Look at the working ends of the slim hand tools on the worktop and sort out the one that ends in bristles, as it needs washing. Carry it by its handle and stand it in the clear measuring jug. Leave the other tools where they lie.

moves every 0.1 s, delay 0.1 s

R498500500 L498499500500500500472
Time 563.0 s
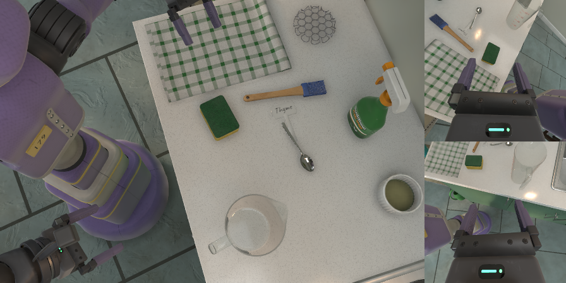C575 R459671261566560545559495420068e396686223 L498681357544556430428476435068e442697401

L500502499
L504507497501499500500
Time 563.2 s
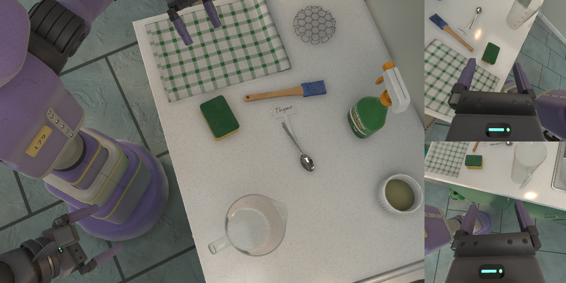C575 R459672261566560545559495420068e396686223 L498681357544556430428476435068e442697401

R499499500 L510516494502495500500
L517525492503491500500
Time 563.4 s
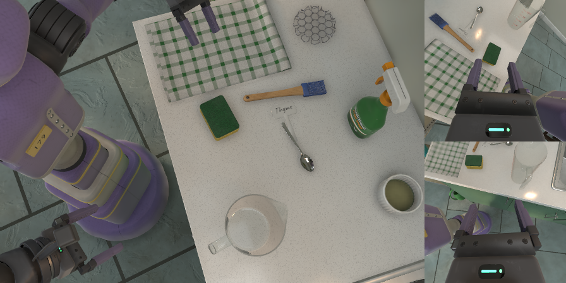C575 R459672261566560545559495420068e396686223 L500684356545556431429476434041e442697401

L521531490503488501500
L523533489504485501500
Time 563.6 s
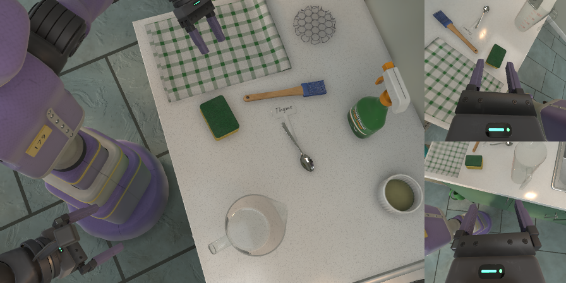C575 R459671261566560545559495420068e397686223 L504690354550558436434477428040e441698400

L523531489505483501500
L521529490506483501500
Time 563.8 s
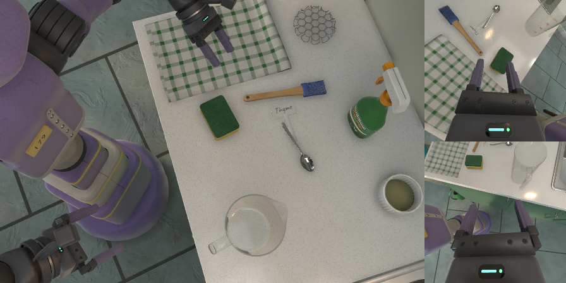C575 R459671261566560545559495420068e397686223 L510698351556561444443479420040e441699400

L519527491506483501500
L518525492505483501500
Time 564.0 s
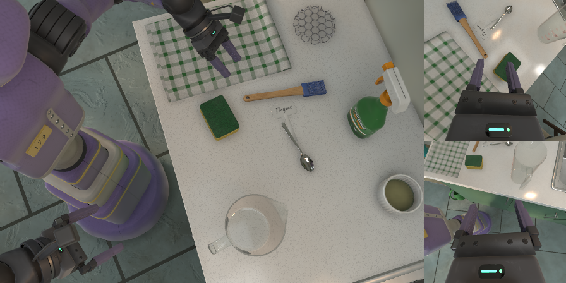C575 R459671261566560545559495420068e397686223 L515704349562564454454482413040e443698400

L517523494505483501500
L515522495505483501500
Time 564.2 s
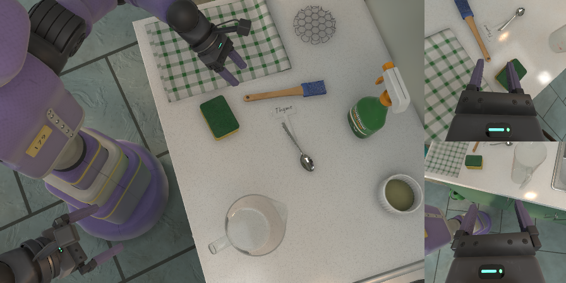C575 R459671261566560545559495419068e397686223 L519710347566566465466485407040e447698399

L513521496505483501500
L513520498506483501500
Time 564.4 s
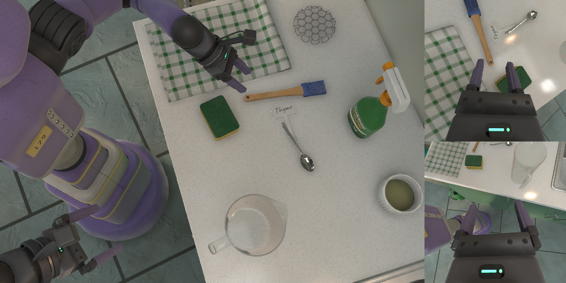C575 R459671261566560545559495419068e397686223 L523715346569568476478488403040e451697397

L512519499506483501500
L510518499505483501500
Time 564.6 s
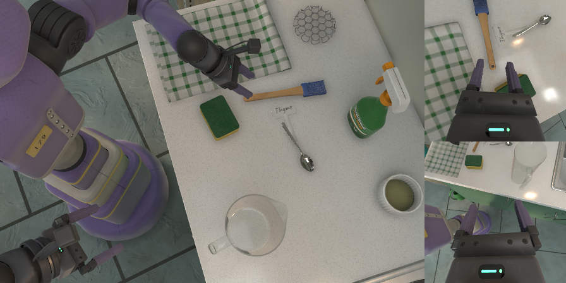C575 R459671261566560545559495419068e396686223 L526719346571569488490493401040e455699394

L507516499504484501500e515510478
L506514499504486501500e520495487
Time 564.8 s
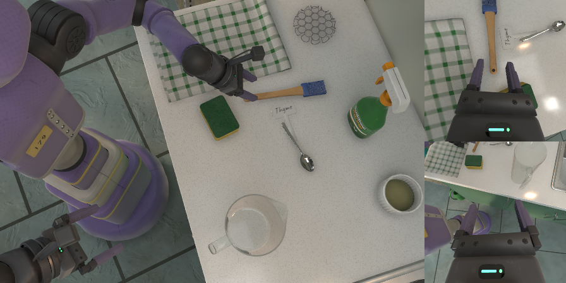C575 R459671261566560545559495419068e396686223 L528723345571570499503496400040e458703388

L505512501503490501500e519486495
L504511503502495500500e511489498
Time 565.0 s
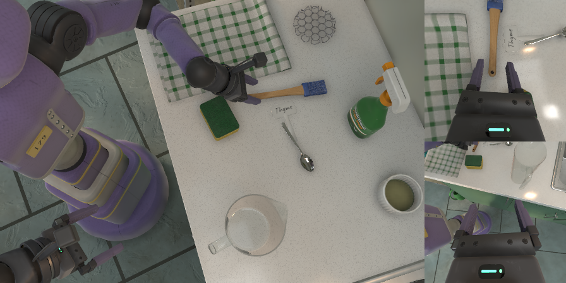C575 R459671261566560545559495419068e397686223 L530727345570571508512499401040e462702386

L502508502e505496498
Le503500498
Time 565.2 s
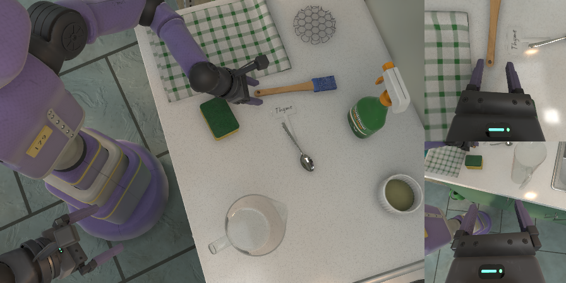C575 R459671261566560545559495420068e396686223 L531729345570571511515501401040e464699386

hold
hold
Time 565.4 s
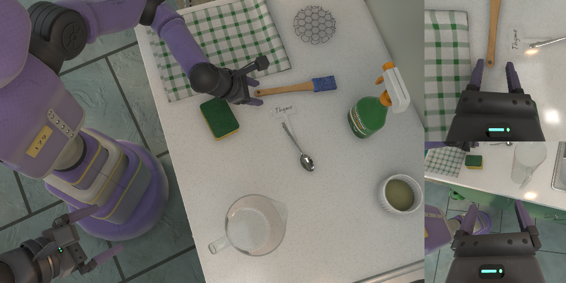C575 R459671261566560545559495420068e396686223 L531730345570571511515500401040e465699386

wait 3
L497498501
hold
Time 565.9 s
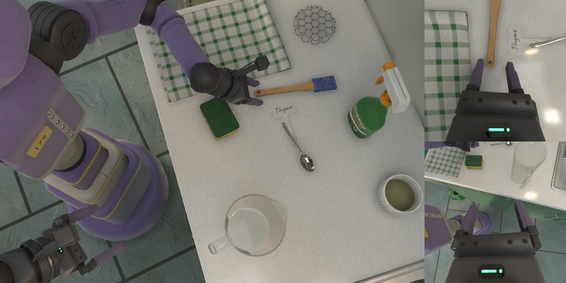C575 R459671261566560545559495420068e397686223 L531729345570571511515500401040e465699386

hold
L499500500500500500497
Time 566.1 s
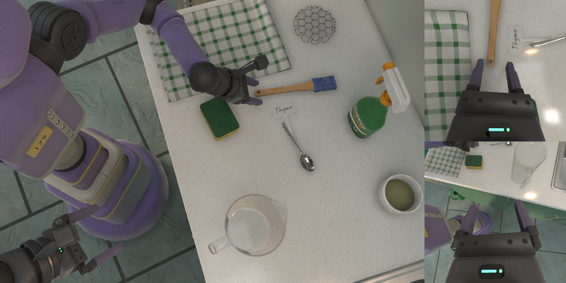C575 R459671261566560545559495420068e397686223 L531729346570571511515500401040e465699386

L502500502
L506500504
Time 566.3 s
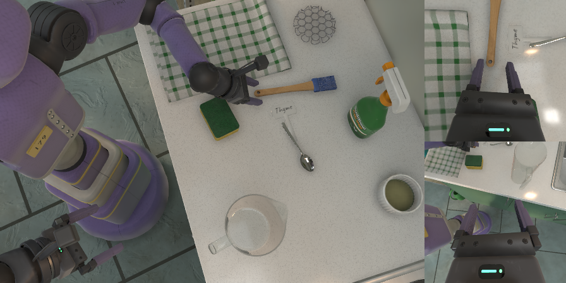C575 R459671261566560545559495420068e397686223 L531729346570571511515500401040e465699386

L512500506500500499500
L516501508
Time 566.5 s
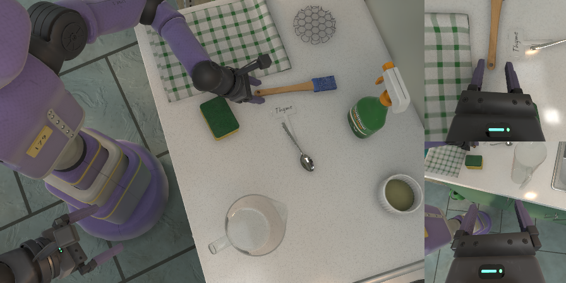C575 R459671261566560545559495420068e397686223 L533730347570571511515500401037e465698386

L513502507500500499500
L507502505
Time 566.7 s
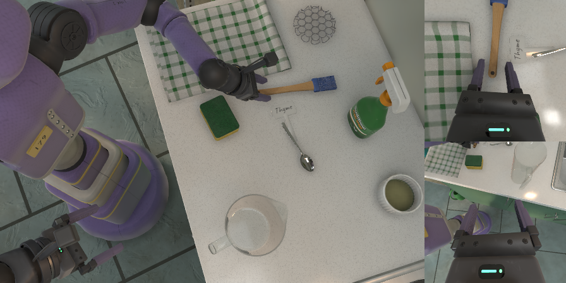C575 R459671261566560545559495420068e397686223 L537730348570570511515500401037e466698386

L502501503500500499500
L500500501
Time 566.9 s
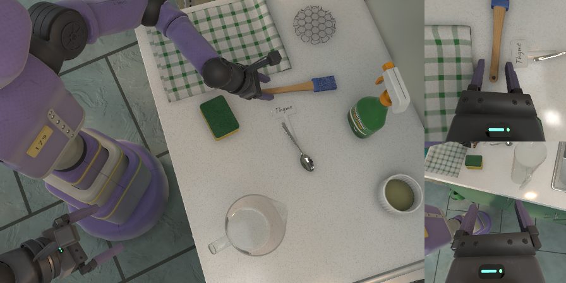C575 R459671261566560545559495420068e397686223 L538731349571570511515500401037e466698385

L499499500
hold
hold
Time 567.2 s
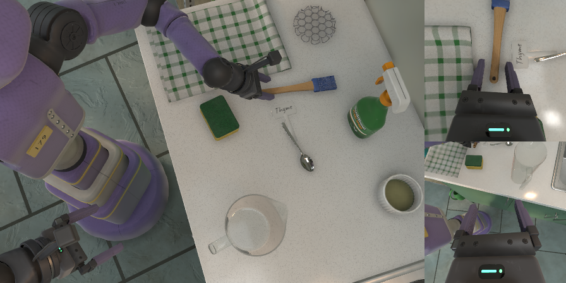C575 R459671261566560545559495420068e397686223 L538731349571570511515500401037e466698385

L500501500
L501502500
L501503500
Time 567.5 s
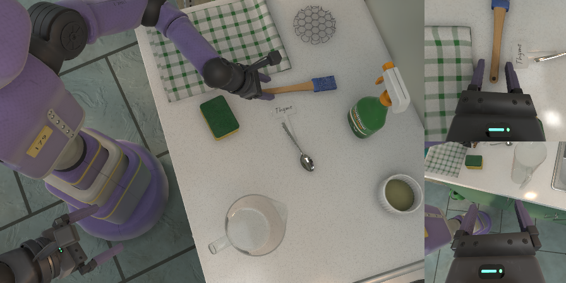C575 R459671261566560545559495420068e397686223 L539731349571570511515500401037e466699385

L500503500
L500502500
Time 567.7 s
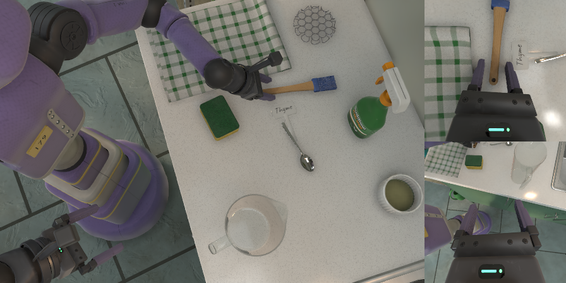C575 R459671261566560545559495420068e397686223 L539732349571570511515500401037e466699384

L500502501
L499503501
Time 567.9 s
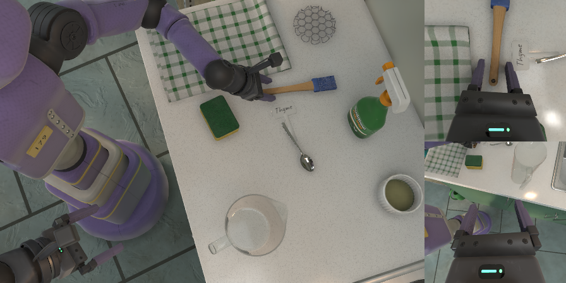C575 R459671261566560545559495420068e397686223 L539733349571570511515500401037e466699384

L499503500e502498499
L499502500e503497499
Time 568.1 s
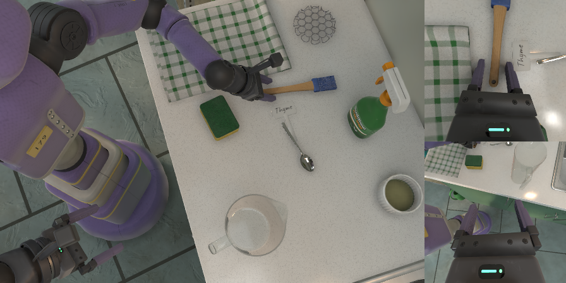C575 R459671261566560545559495420068e397686223 L540734349571570511515500401037e466700384

L498502501e502498499
L498502500e501499499
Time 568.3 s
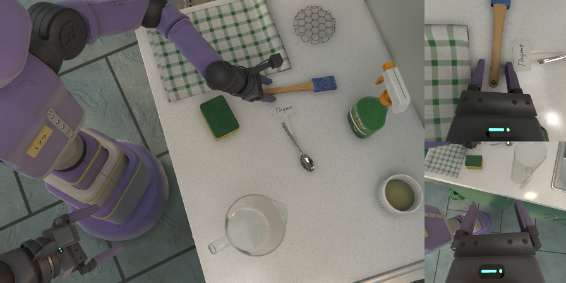C575 R459671261566560545559495420068e396686223 L540734349571570511515500401037e466699384

L499499500500500500500e501501497
hold
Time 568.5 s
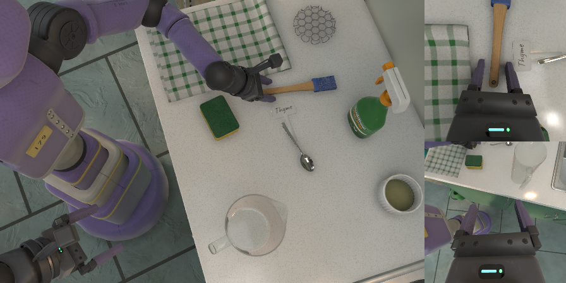C575 R459671261566560545559495420068e396686223 L540734349571569511515500401037e467698385

hold
L498499500
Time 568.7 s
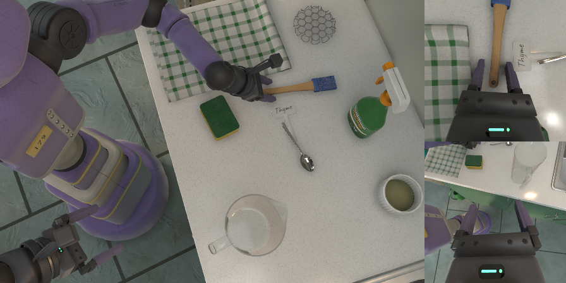C575 R459671261566560545559495420068e396686223 L540734349571569511515500401037e466698384

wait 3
L498498500500500500463
hold
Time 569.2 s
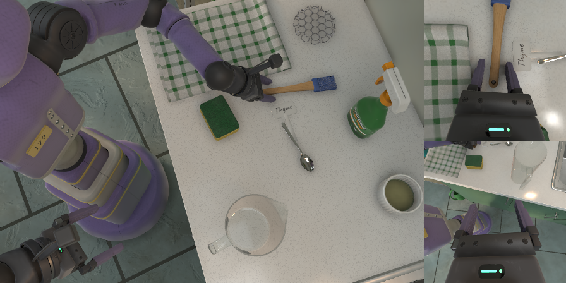C575 R459671261566560545559495420068e396686223 L540734349571570511515500401037e466698384

L499498501
hold
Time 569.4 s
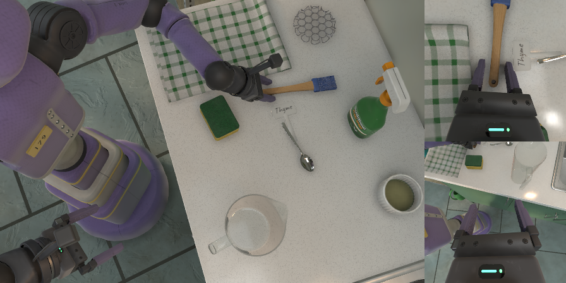C575 R459671261566560545559495420068e396686223 L540734349571570511515500401028e466698384

hold
hold
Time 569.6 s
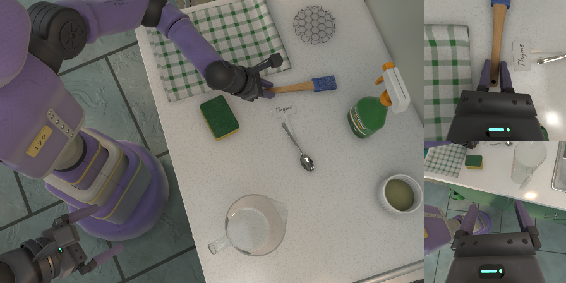C575 R459671261566560545559495420068e396686223 L540734349571570511515500401016e466698385

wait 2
L498492500
L498484499499500499500
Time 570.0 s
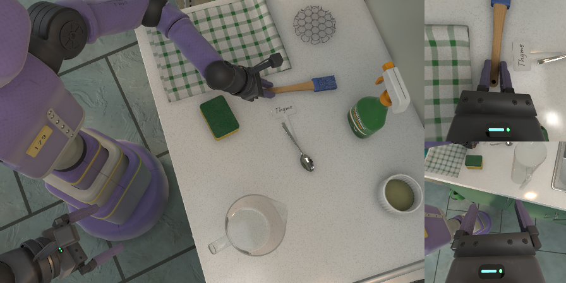C575 R459671261566560545559495420068e396686223 L540734349571570511515500401016e466698385

L498471497497499499500
L498459495494499499500
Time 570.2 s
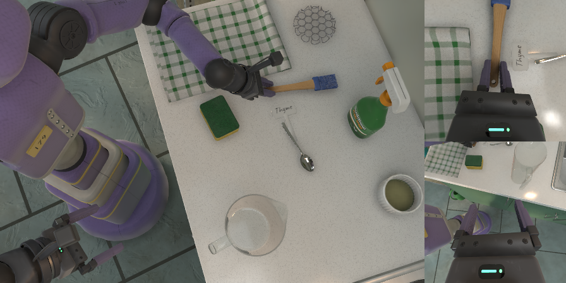C575 R459671261566560545559495420068e396686223 L540731349571569510515499401016e467697385

L497452491489499499500
L496450488485498499500
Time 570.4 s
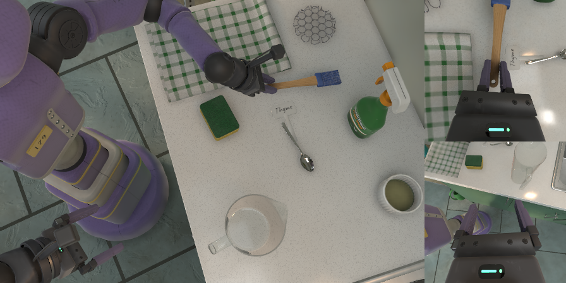C575 R459671261566560545559495420068e396686223 L539722348571569508516495401016e468694386

L494452485483497500500
L494455483482497501500
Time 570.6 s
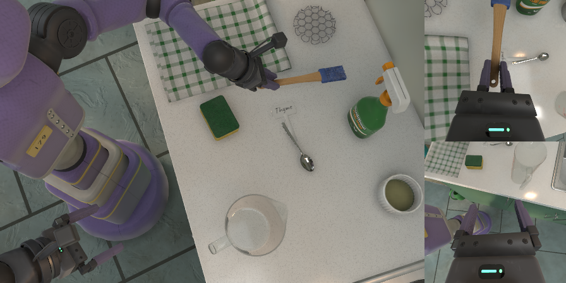C575 R459671261566560545559495420068e396686223 L539711345572570501517484403016e469692387

L493458480482497502500
L492460478482498503500
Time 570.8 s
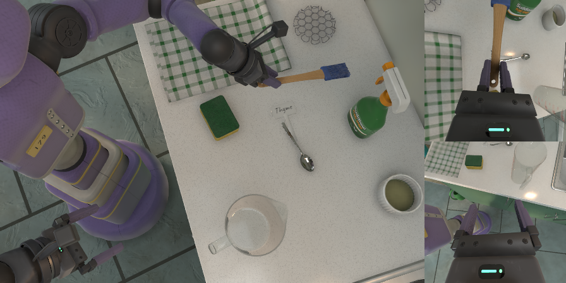C575 R459671261566560545559495420068e396686223 L537702342571570494520472406016e471690385

L492462477482498504500
L491463476482497505500
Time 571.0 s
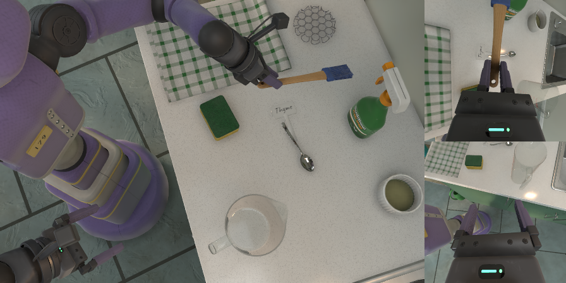C575 R459671261566560545559495420068e396686223 L536693337570570486522460411016e474689382

L490465474483497506500
L490466472483497507500e516483479
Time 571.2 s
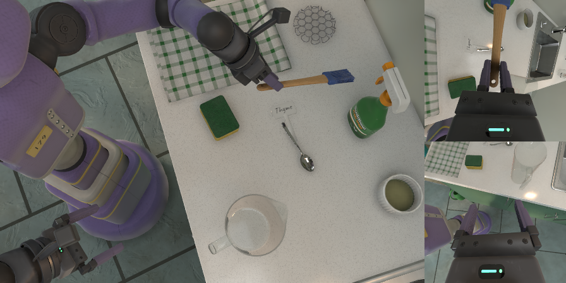C575 R459671261566560545559495420068e396686223 L534685332567571478526449418016e477688377

L489468471484497508500e514477484
L489470471485498509500e512477484
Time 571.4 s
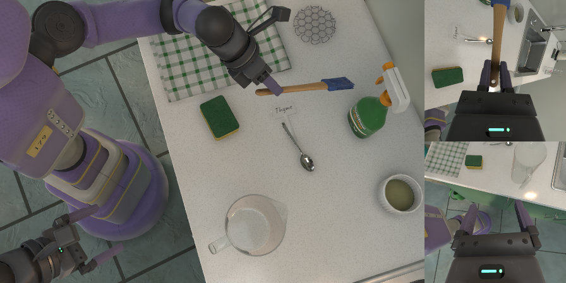C575 R459672261566560545559495419068e396686223 L532678325564571470531441426016e481684372

L488472469485498510500e511478480
L488474468485497511500e509479480
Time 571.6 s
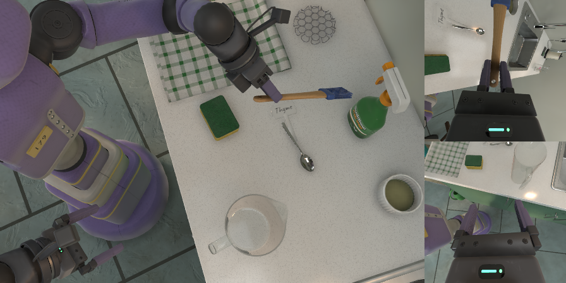C575 R459671261566560545559495419068e396686223 L530671319560571463537435433016e484679369

L487476468486497512500e507481479
L487478468487497512500e506481476
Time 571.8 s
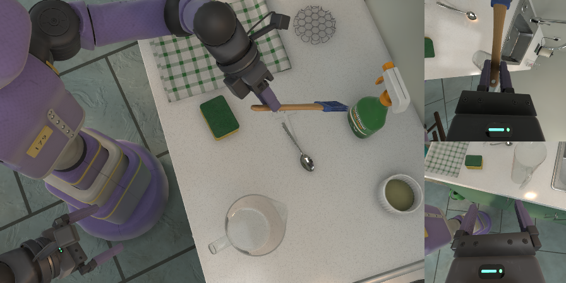C575 R459671261566560545559495419068e396686223 L528666312554572457544432442016e486674365

L487480467488497513500e504483475
L486482466488497514500e503482474
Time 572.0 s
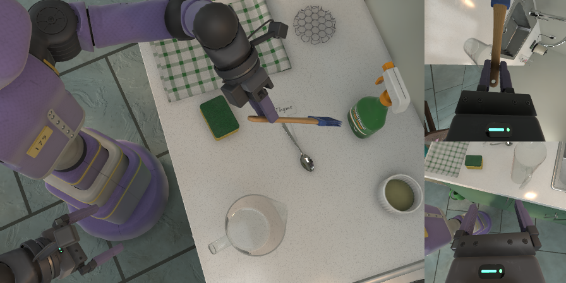C575 R459671261566560545559495419068e396686223 L525661304548572451552431450016e487670360

L486485466489496514500e501484476
L486487466490496514500
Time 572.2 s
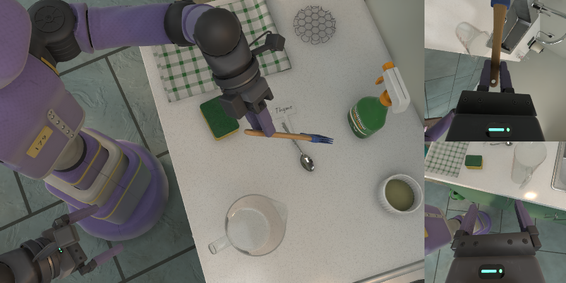C575 R459671261566560545559495419068e396686223 L523657297541573445561433457016e488666354

L486489466491497515500
L486492466492497516500
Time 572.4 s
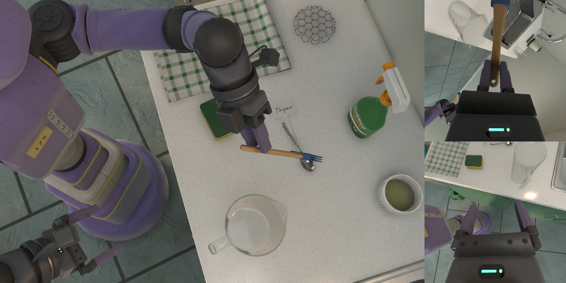C575 R459671261566560545559495420068e396686223 L520654289535573441569437464016e488663349

L486495467493496516500
L486497468494496517500
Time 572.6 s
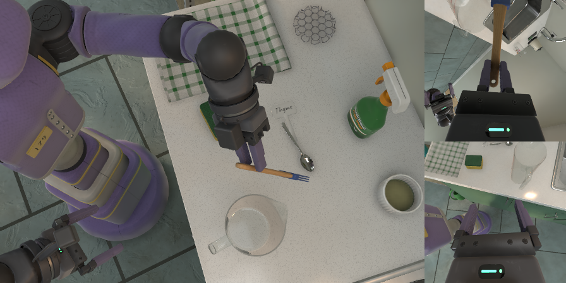C575 R459672261566560545559495419068e396686223 L517652281527573438577445469016e487660343

L487500470495497516500
L488502474496497514500
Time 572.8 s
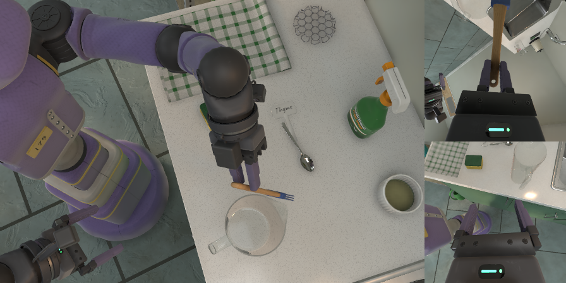C575 R459672261566560545559495419068e396686223 L514652273520574435585454473016e486658337

L491502482498498510500
L495502490499499506500
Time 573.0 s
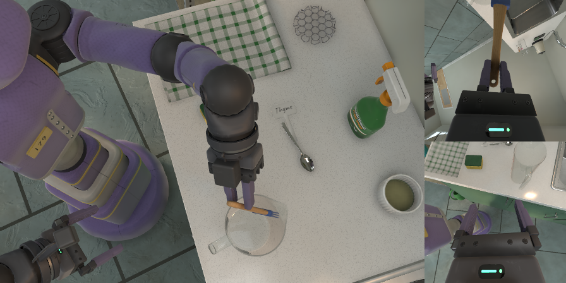C575 R459672261566560545559495419068e396686223 L512652267513574434590463476016e484657332

L497501497499499503500
hold
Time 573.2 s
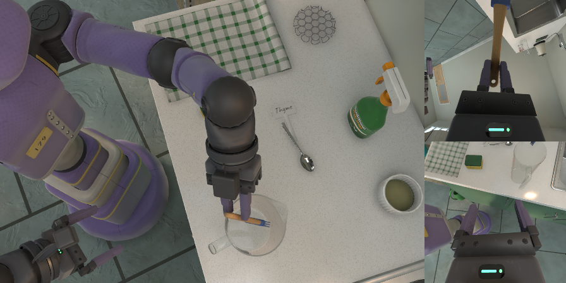C575 R458672261566560545559495419068e396686223 L511653264509574433592468477016e483656330

hold
hold
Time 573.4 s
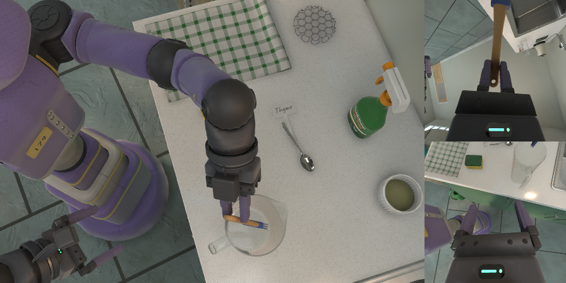C575 R458672261566560545559495420068e396686223 L511653264509574433592469478016e483656330

hold
L499500503
L499500504
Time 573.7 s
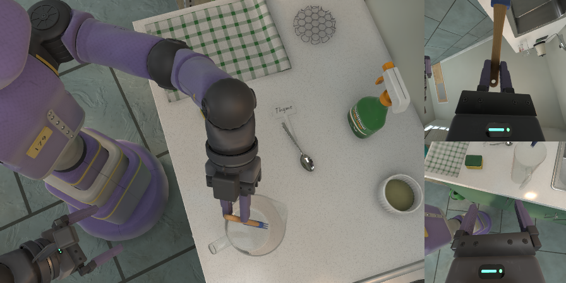C575 R458671261566560545559495420068e396686223 L511653264509574433592469478016e483656330

hold
hold
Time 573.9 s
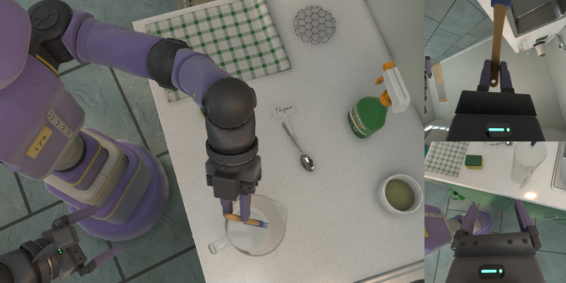C575 R458671261566560545559495420068e396686223 L511653264509574433592468478016e483657330

L499500502
hold
L499502502
L498507502
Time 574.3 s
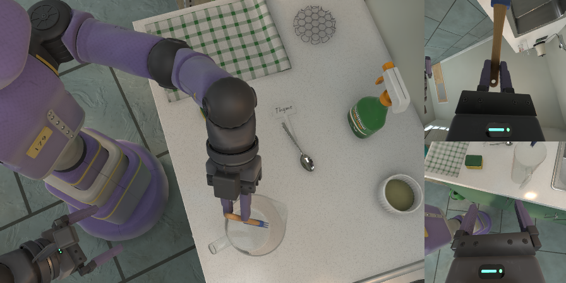C575 R459671261566560545559495420068e396686223 L511653264509574433592468478016e483657330

L499517503
L499527503
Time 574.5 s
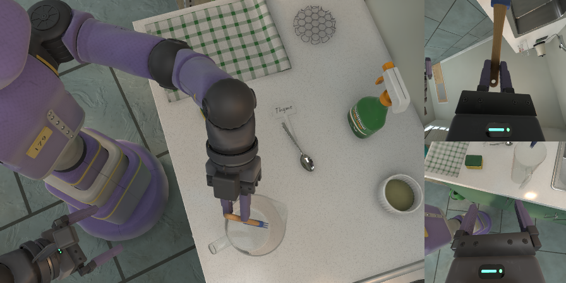C575 R458671261566560545559495420068e396686223 L511654264509574433592468478016e484658330

L499536502499501500500
L499543502
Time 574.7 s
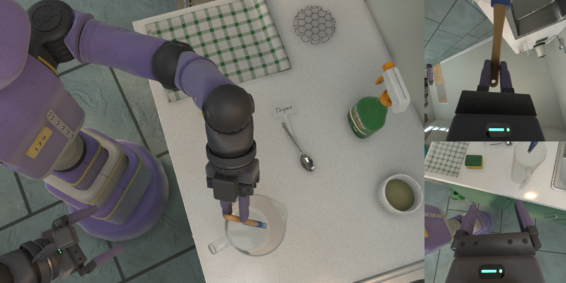C575 R458671261566560545559495420068e396686223 L511660264509573433592468478016e485663332

L499546502
L499546502
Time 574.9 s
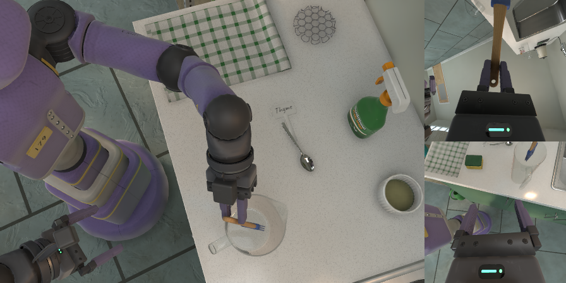C575 R459671261566560545559495420068e396686223 L511670264509573432592468478016e485671334

L499542502
L499535502
